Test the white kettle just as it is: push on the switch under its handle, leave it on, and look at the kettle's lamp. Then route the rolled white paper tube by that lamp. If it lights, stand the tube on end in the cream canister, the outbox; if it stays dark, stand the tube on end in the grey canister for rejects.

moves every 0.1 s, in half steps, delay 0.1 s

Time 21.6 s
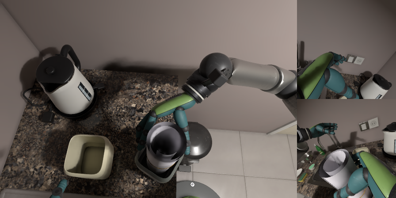C565 R509617272492548413400502510094t516490623i521602626m504598626r487596622l472595607e611637325 L447597249479550584598513517096t515512623i521394624m504394625r487393622l472396602e444611144

Rt499488494i500512494l500514491
Rt499495497i500508495r500511495
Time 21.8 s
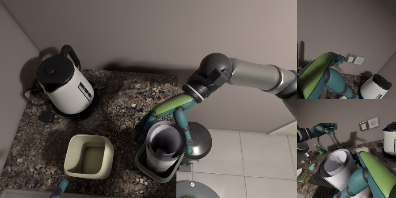C565 R509617272492548413400502510096t517479618i521610623m504612623r487609620l473602604e611637325 L447597249479550584598513517096t515512623i521394624m504394625r487393622l472396602e444611144

Rt500500501i500505496r500505497
Rt501501500i500504496
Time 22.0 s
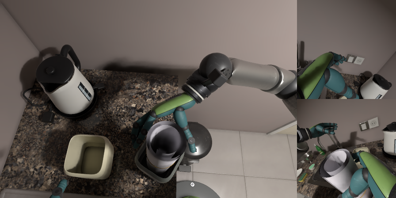C565 R509617272492548413400502510096t515477617i521612622m504616620r487615617l473607600e611637325 L447597249479550584598513517096t515512623i521394624m504394625r487393622l472396602e444611144

R501498507t501501500
R502494519l499504497
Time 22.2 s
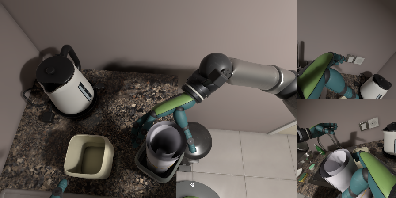C565 R509617272493548413400502509096t517478618i521614620m504616620r487617616l473608600e611637325 L447597249479550584598513517096t515512623i521394624m504394625r487393622l472396602e444611144

R504488538t499500500
R506478559i500501500
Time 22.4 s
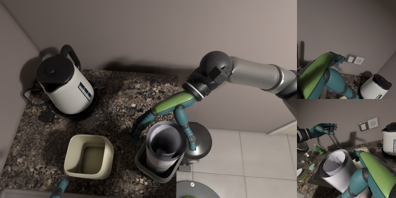C565 R510617275493548413400502509096t517478617i521615618m504616620r487617616l473609599e612636326 L447597249479550584598513517096t515512623i521394624m504394625r487393622l472396602e444611144

R507466575l499504497
R507456584
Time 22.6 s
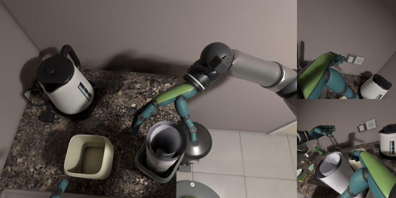C565 R510614282492548413400502510096t516478617i521616618m504616620r487617616l473609599e612634326 L447597249479550584598513517096t515512623i521394624m504394625r487393622l472396602e444611144

R507456580l499504497
R505458565
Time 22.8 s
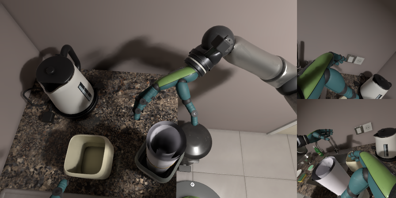C565 R511609292492548413400501510096t516478617i521616618m504617620r487617616l472611597e611631327 L447597249479550584598513517096t515512623i521394624m504394625r487393622l472396602e444611144

R504472538
R501486516l500501499
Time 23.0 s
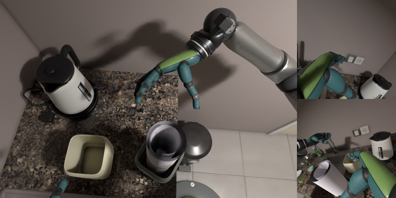C565 R512605298492548413400501509096t516478617i521616618m504617620r487617616l472613596e610629328 L447597249479550584598513517096t515512623i521394624m504394625r487393622l472396602e444611144

hold
R500500500
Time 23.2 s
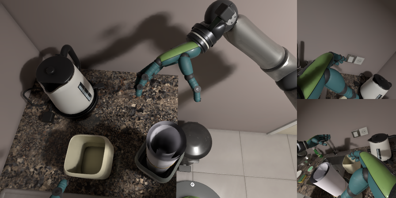C565 R512604299492548413400501509096t516478617i521616618m504617620r487617616l472613596e610629328 L447597249479550584598513517096t515512623i521394624m504394625r487393622l472396602e444611144

hold
hold
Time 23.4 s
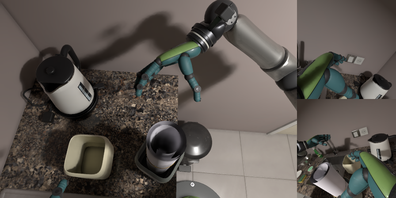C565 R512604299493548413400502509096t516478617i521616618m504617620r487617616l472612597e610629328 L447597249479550584598513517096t515512623i521394624m504394625r487393622l472396602e444611144

hold
hold
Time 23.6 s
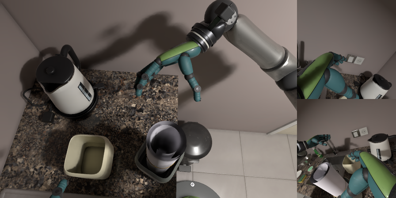C565 R512604299493548413400502509096t516478617i521616618m504617620r487617616l472612597e610629328 L447597249479550584598513517096t515512623i521394624m504394625r487393622l472396602e444611144

hold
hold
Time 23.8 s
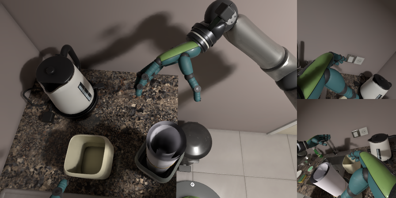C565 R512604299493548413400502509096t516478617i521616618m504617620r487617616l472612597e610629328 L447597249479550584598513517096t515512623i521394624m504394625r487393622l472396602e444611144

hold
hold
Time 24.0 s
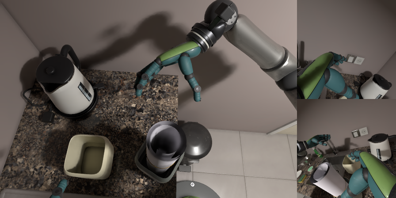C565 R512604299493548413400502509096t516478617i521616618m504617620r487617616l472612597e610629328 L447597249479550584598513517096t515512623i521394624m504394625r487393622l472396602e444611144

done
